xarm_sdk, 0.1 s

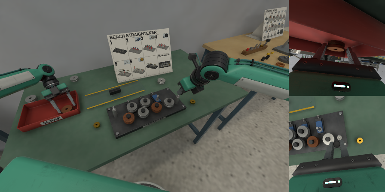R 566 -82 135, 34 26 -91, 60 -80 -1, 20. L 440 504 25, -44 -56 -70, 79 -62 0, 64. Camera 134 17 525, 68 13 -72, 19 -98 0
right.set_servo_cartesian([565.5, -82.4, 134.7, -179.6, -25.1, 36.4])
right.set_gripper_position(152)
left.set_servo_cartesian([440.5, 503.6, 25.3, 179.8, 45.5, 51.7])
left.set_gripper_position(495)

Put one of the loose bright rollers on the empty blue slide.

right.set_servo_cartesian([565.5, -82.4, 135.1, -179.7, -25.1, 36.4])
right.set_gripper_position(65)
left.set_servo_cartesian([442.4, 500.1, 58.7, 179.6, 45.0, 51.5])
left.set_gripper_position(557)
